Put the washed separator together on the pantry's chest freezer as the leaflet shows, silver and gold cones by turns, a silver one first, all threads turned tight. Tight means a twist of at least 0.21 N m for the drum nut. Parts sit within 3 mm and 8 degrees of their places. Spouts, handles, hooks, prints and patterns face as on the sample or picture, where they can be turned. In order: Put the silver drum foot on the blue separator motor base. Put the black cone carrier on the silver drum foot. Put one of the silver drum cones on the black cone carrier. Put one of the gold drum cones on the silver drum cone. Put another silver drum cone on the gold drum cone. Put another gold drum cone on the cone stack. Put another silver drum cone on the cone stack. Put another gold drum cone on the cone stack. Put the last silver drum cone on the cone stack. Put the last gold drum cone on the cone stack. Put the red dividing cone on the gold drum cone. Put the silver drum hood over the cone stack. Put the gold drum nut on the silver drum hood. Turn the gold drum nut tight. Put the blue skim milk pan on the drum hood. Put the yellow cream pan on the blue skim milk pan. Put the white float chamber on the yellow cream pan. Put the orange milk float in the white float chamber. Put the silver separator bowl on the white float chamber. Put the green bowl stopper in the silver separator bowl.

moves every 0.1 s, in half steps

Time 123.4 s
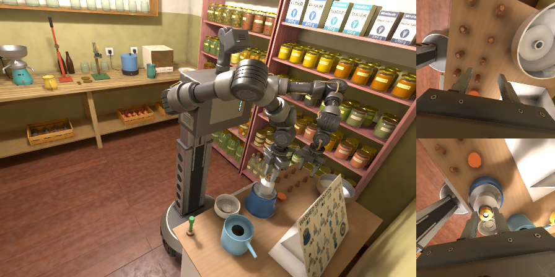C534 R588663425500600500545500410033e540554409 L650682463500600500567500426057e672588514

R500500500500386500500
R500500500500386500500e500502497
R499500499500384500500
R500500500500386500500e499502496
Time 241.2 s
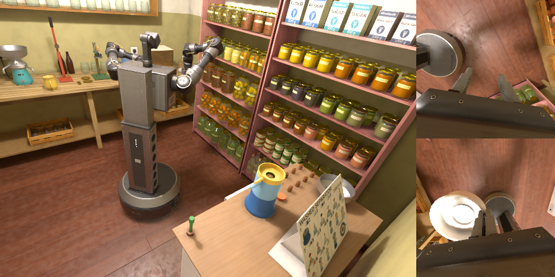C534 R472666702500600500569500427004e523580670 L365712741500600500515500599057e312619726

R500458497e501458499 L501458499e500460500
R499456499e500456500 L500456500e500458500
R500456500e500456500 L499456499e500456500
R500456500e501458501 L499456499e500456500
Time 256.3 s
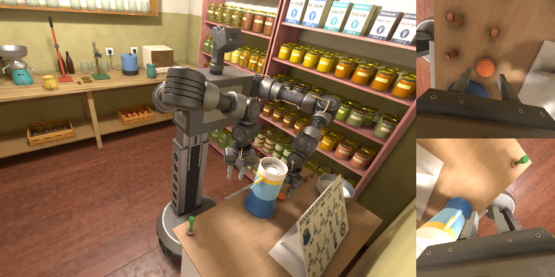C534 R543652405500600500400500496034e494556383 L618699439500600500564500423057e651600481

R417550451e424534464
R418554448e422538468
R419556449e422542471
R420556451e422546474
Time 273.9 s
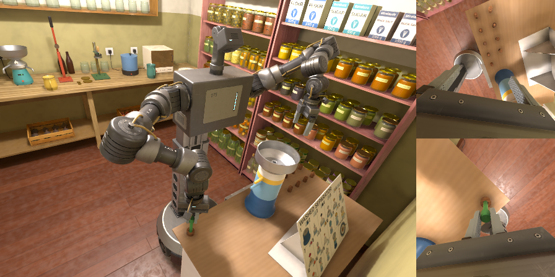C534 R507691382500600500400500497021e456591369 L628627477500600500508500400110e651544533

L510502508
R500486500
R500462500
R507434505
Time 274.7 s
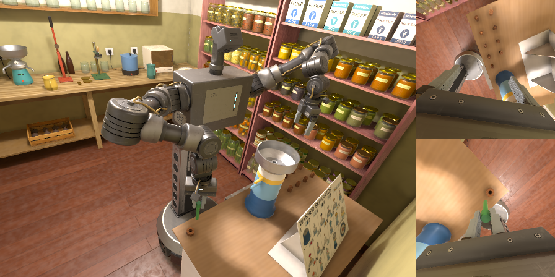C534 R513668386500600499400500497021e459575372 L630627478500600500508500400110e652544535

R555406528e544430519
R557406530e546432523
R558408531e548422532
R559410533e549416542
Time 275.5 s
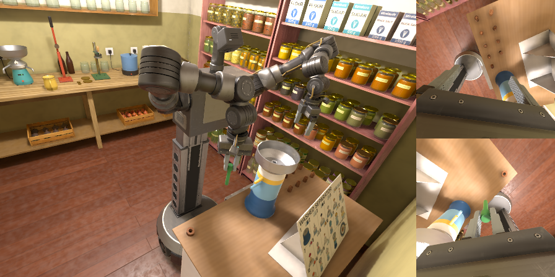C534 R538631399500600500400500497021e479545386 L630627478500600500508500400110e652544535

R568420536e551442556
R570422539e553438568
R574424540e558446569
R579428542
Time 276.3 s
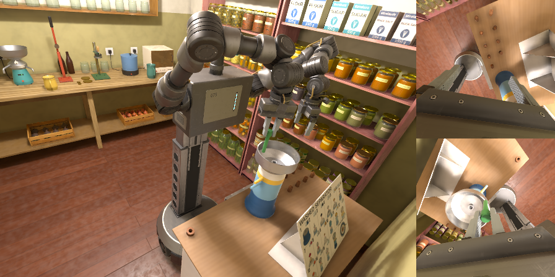C534 R571602416500600500400500497021e506528414 L630627477500600500508500400110e652544535

R588488550e577498576
R574506540
R554518527
R531518513
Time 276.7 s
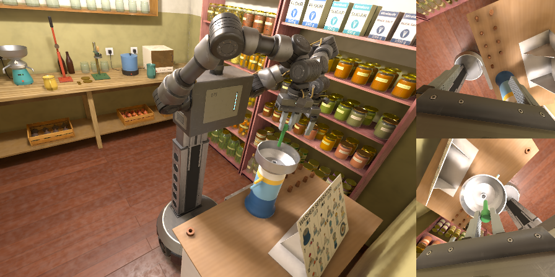C534 R586602425500600500400500497021e520529426 L630627478500600500508500400110e652544535

R511510503
hold
hold
hold
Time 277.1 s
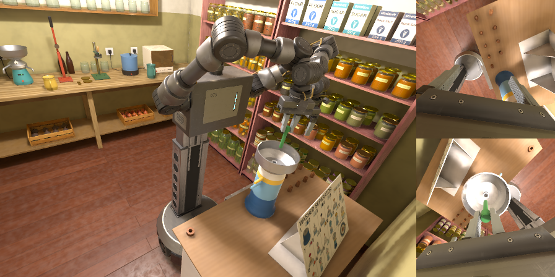C534 R588603425500600500400500497021e521530427 L630627478500600500508500400110e652544535

R499506501500500500490
R497514500
R496528498
R497540497
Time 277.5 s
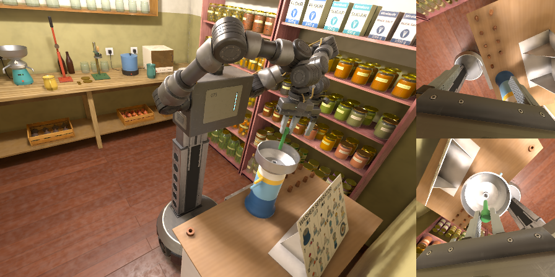C534 R588606425500600500400500497021e521531425 L630627478500600500508500400110e652544535

R499556499
R500564500
R500560500
R500544500
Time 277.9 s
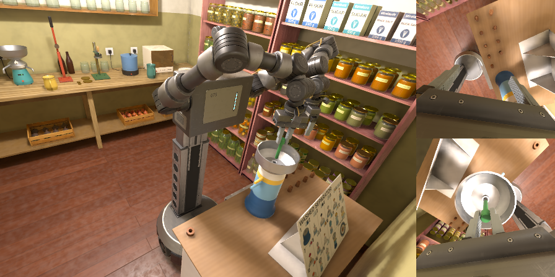C534 R587618425500600500400500497021e524537418 L630627478500600500508500400110e652544535

R499532501
R499522501
R499520501
R500520500
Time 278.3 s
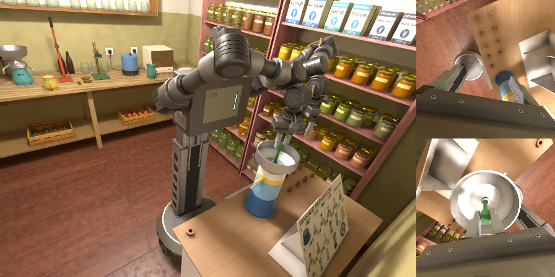C534 R587623425500600500400500497021e525540415 L630627478500600500508500400110e652544535

R500524500
R500530500
R500530500
R500530500
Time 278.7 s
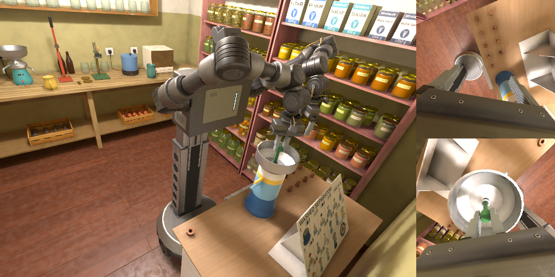C534 R587626425501600500400501497021e525542414 L629627478500600500508500400110e652544535

R500532500
hold
hold
R500518497
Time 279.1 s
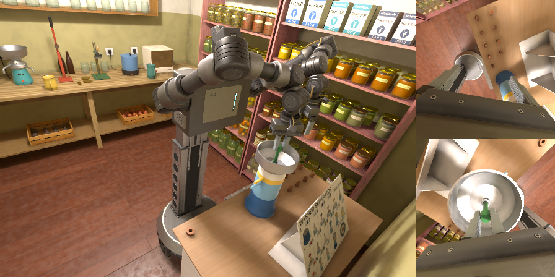C534 R587626425501600499400501497021e525542414 L629627478500600500508500400110e652544535

R500506497
R499498499
R500494500e500490508
hold
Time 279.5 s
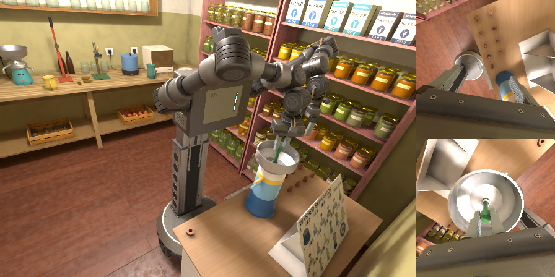C534 R588626425500600500400500497021e525541415 L630627478500600500508500400110e652544535

R499494501
hold
hold
R499498499
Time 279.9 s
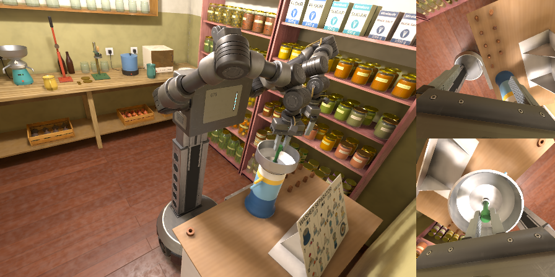C534 R587625425500600500400500497021e525541415 L630627478500600500508500400110e652544535

R500500500
R501504501
hold
R500502500
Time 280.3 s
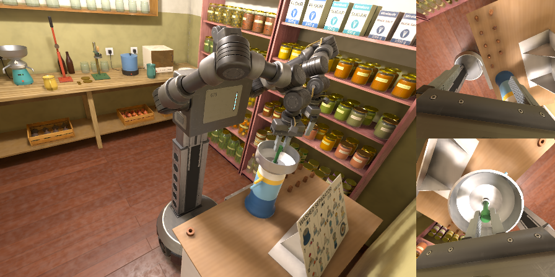C534 R588626425500600500400500497021e526541415 L630627478500600500508500400110e652544535

hold
hold
R500500500500500500513
hold
hold
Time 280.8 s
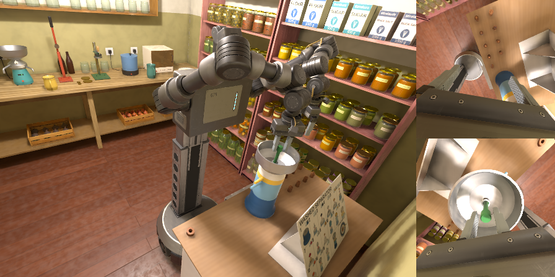C534 R588626425500600500400500497034e526541415 L630627478500600500508500400110e652544535

hold
R500484500
R500456500
R485436489500500500540
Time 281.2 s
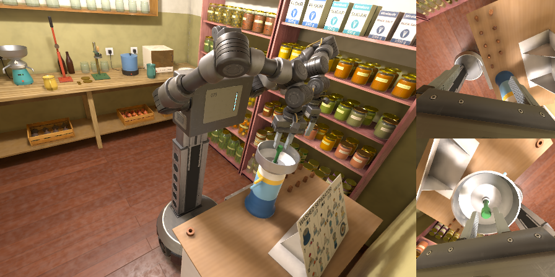C534 R588620425500600500400500497034e525539416 L630627478500600500508500400110e652544535

R460436474500500500540
R433454453500500500540
R415480436500500500540
R407502428500500500540e413490446
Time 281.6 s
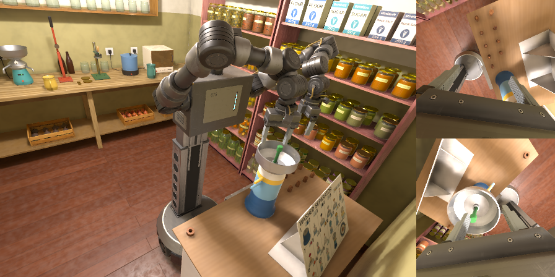C534 R574613415500600500400500497079e512533412 L630627478500600500508500400110e652544535

R407514428501500501538e413496446
R410520433e416502449
R415520439
R427520450
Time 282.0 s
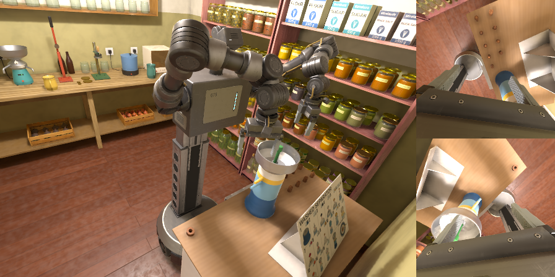C534 R556617401500600500400500497110e494533401 L630627478500600500508500400110e652544535

R445516461
R467510476
R488504489
hold
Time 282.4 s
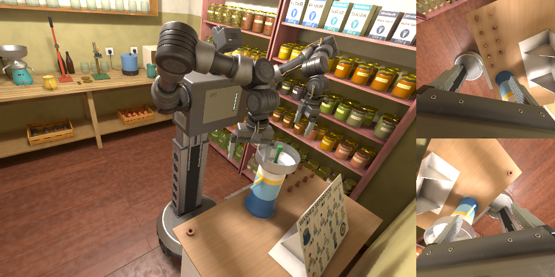C534 R550619397500600501400500496110e487535397 L630627477500600500508500400110e652544535

hold
hold
hold
hold
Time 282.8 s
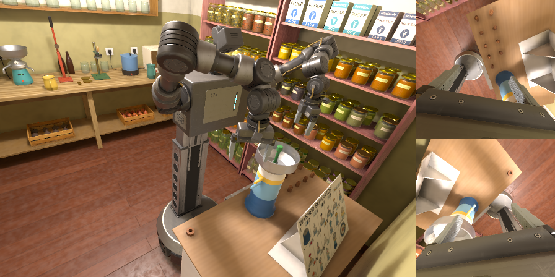C534 R550619397500600500400500497110e487535397 L630627478500600500508500400110e652544535

hold
hold
hold
hold
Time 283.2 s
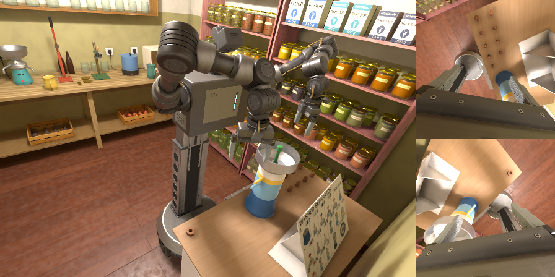C534 R550619397500600500400500497110e487535397 L630627478500600500508500400110e652544535

hold
hold
hold
hold
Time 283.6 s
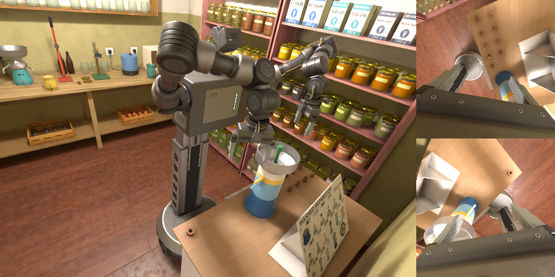C534 R550619397500600500400500497110e487535397 L630627478500600500508500400110e652544535

hold
hold
hold
hold
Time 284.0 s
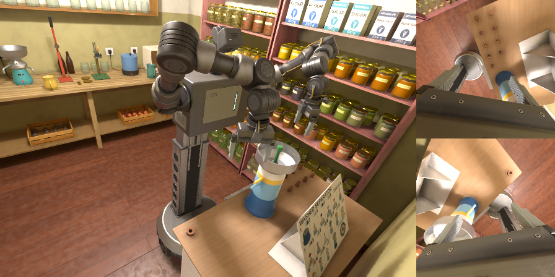C534 R550619397500600500400500497110e487535397 L630627478500600500508500400110e652544535

done
